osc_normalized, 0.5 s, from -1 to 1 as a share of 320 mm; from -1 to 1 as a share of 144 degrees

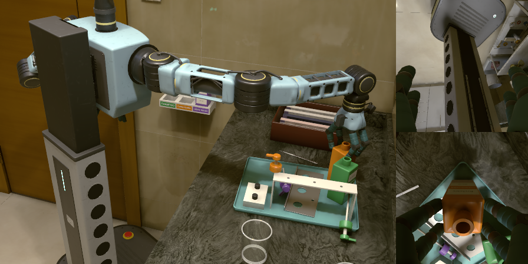R 426 -646 944, 0 0 -100, -22 -98 0, 47, tips 19 -30 131, 19 33 131, -19 32 131, -19 -31 131. L 156 227 790, -41 -39 -83, 54 -83 12, 112, tips 19 66 131, 19 -66 131, -19 -66 131, -19 66 131. Base. Camera -650 -1152 1644, 59 63 -51, 73 -68 1

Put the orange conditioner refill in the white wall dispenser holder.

[0.019, 0.042, 0.101, 0.000, 0.001, -0.014, 0.45, 0.000, 0.023, -0.011, 0.000, -0.030, -0.018, 0.000, -0.031, -0.018, 0.000, 0.033, -0.017, 0.000, 0.000, 0.000, 0.000, 0.000, 0.000, -1.00, 0.000, 0.000, 0.000, 0.000, 0.000, 0.000, 0.000, 0.000, 0.000, 0.000, 0.000, 0.000, 0.000, 0.000, 0.000]
